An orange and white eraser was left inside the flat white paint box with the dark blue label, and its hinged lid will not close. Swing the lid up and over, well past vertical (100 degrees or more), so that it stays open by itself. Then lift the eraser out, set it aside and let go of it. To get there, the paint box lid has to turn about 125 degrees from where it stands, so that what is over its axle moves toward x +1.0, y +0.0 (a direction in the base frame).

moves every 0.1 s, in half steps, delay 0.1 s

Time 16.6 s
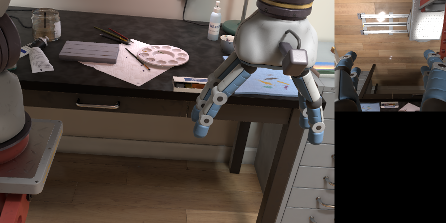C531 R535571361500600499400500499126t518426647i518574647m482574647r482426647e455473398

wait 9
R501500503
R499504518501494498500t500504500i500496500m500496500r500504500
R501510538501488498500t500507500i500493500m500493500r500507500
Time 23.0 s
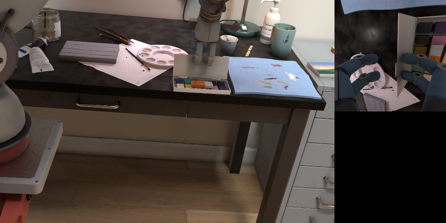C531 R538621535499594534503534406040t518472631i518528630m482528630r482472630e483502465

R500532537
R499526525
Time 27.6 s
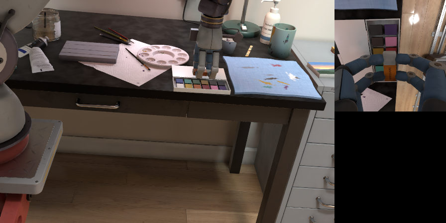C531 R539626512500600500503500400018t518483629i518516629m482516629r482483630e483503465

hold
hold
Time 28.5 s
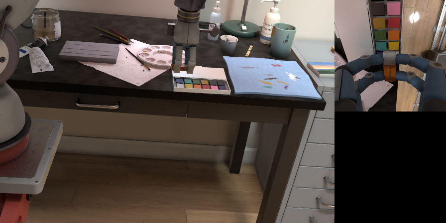C531 R521624514500600500503500400018t518483629i518516629m482516629r482483630e473496465

R379498509
R379498509
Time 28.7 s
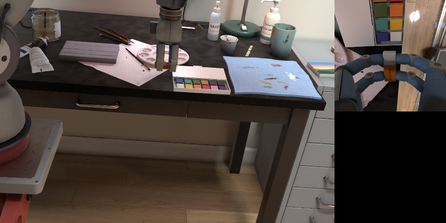C531 R512624515500600500503500400018t518483629i518516629m482516629r482483630e467492466

R382498508
R382498508
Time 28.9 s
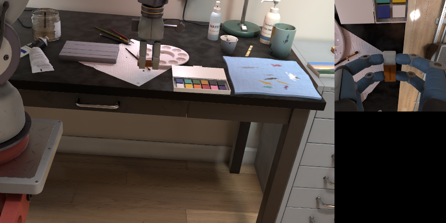C531 R500624516500600500503500400018t518483629i518516629m482516629r482483630e461489466

R384498509
R390502511
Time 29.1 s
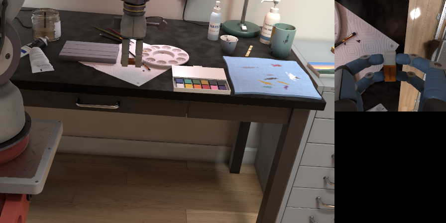C531 R485624517500600500504500400018t518483629i518516629m482516629r482483630e454487466

R401512508
R427534507
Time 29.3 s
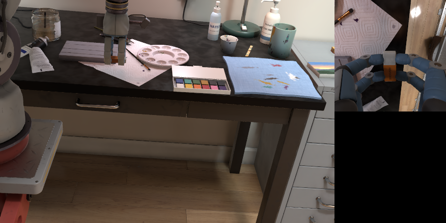C531 R473624518500600500504500400018t518483629i518516629m482516629r482483630e448485467

R452552503
R478560501
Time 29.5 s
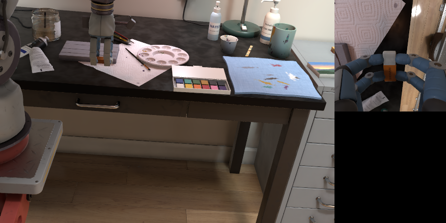C531 R466625518500600500504500400018t518483629i518516629m482516629r482483630e445486469

R491552499
R500540500500500500500
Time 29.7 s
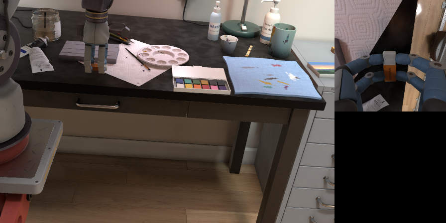C531 R462632519500600500504500400018t518483629i518516629m482516629r482483630e445488473

R502528501
R502514501
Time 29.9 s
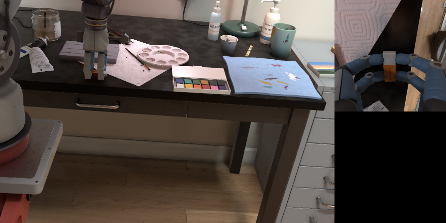C531 R462637519500600500504500400018t518483629i518516629m482516629r482483630e446491476

hold
hold
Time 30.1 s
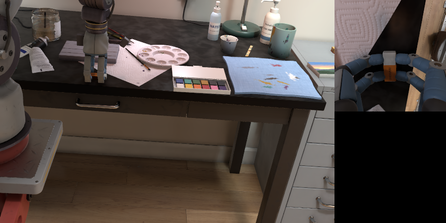C531 R462639519500600500504500400018t518483629i518516629m482516629r482483630e447492478

Rt500502500i500496499m500496499r500505498
Rt500500499i500499500m500499500r500501500
Rt500499500i500501500m500501500r500499500
hold
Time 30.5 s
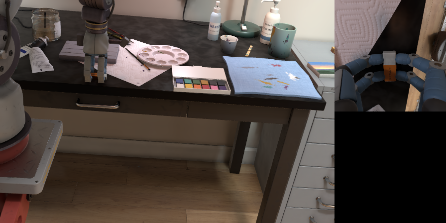C531 R462639519500600500504500400018t518482630i518516629m482516630r482483630e447492478

Rt500499500i500501500m500501500r500499500
Rt500499500i500501500m500501500
Rt500496500i500503500m500503500r500497500
Rt500497500
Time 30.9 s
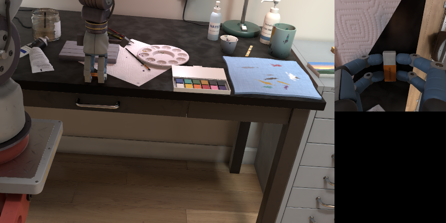C531 R462639519500600500504500400022t518480629i518518630m482518630r482481630e447492478

Rm500503500
Ri500502500
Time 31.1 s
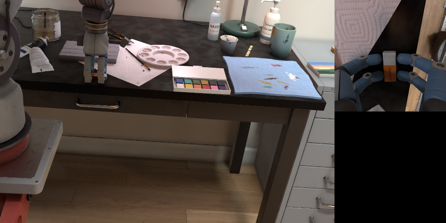C531 R462639519500600500504500400027t518478629i518520630m482521630r482479630e447492478

R500492500t500498501i500503501m500503501r500497501
R500480500t500495501i500507501m500506501r500494501
R500458500t500492501i500509501m500509501r500491501
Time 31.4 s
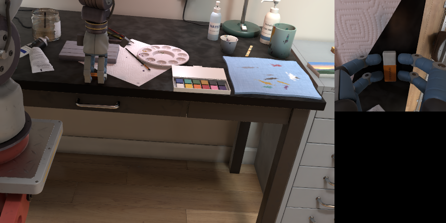C531 R462638519500600500504500400028t518477630i518522630m482522630r482478630e446492477

R498438499r500493500
R491420492t500501500i500501500m500501500r500500499
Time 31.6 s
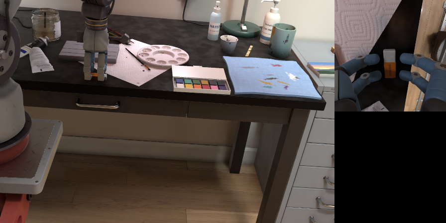C531 R462636519500600500504500400035t518474630i518525630m482525631r482475631e446490475

R479408481t500499500i500501500m500501500r500499500
R468406472t500496502i500504502m500504502r500496502
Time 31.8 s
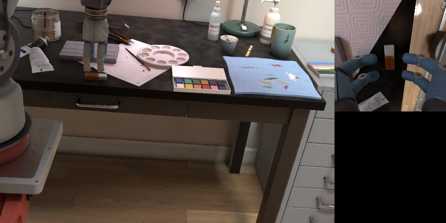C531 R462627518500600500504500400043t518471631i518529631m482529631r482471631e443485469

R461414468t500491507i500508507m500508507r500491507
R464434470t500491510i500509510m500511511r500489511
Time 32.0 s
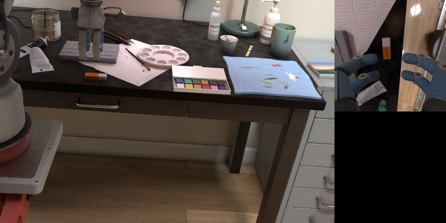C531 R459617515500600500503500400044t518470631i518530631m482530631r482470631e439480461

R475452476t500490512i500507511m500510512r500490512
R485472487t500494508i500506508
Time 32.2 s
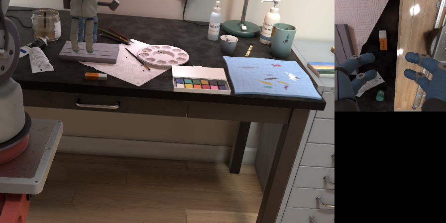C531 R455610512500600501503501400058t518463637i518537637m482537638r482463638e435476453

Rt500495505
R498498499t500499501i500502502
